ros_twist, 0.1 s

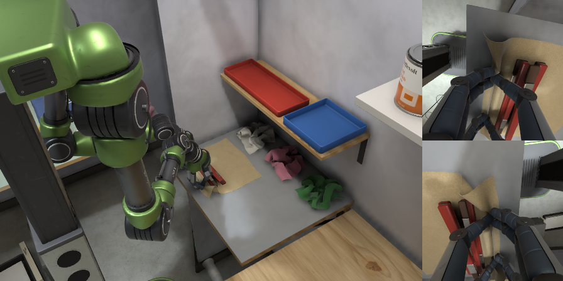R 378 69 918, 0 1 -100, -100 0 0, 0, tips 0 -6 146, 12 5 147, -12 5 147. L 379 192 917, 0 0 -100, 100 6 0, 0, tips 0 7 145, 12 -5 147, -12 -4 146. Base. Camera -50 -884 1997, 35 68 -64, 86 -50 -7

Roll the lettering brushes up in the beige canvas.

right_twist: {linear: {x: 0.016, y: -0.002, z: 0.036}, angular: {x: -0.01, y: 0.03, z: 0.00}}
right_gripper: {position: 0.000}
right_thumb: {thumb_x: 0.000, thumb_y: 0.000, thumb_z: 0.000}
right_index: {index_x: 0.000, index_y: 0.000, index_z: 0.000}
right_middle: {middle_x: 0.000, middle_y: 0.000, middle_z: 0.000}
left_twist: {linear: {x: 0.008, y: 0.001, z: 0.036}, angular: {x: -0.03, y: 0.05, z: 0.00}}
left_gripper: {position: 0.000}
left_thumb: {thumb_x: 0.000, thumb_y: 0.000, thumb_z: 0.000}
left_index: {index_x: 0.000, index_y: 0.000, index_z: 0.000}
left_middle: {middle_x: 0.000, middle_y: 0.000, middle_z: 0.000}
cmd_vel: {linear: {x: 0.000, y: 0.000}, angular: {z: 0.00}}
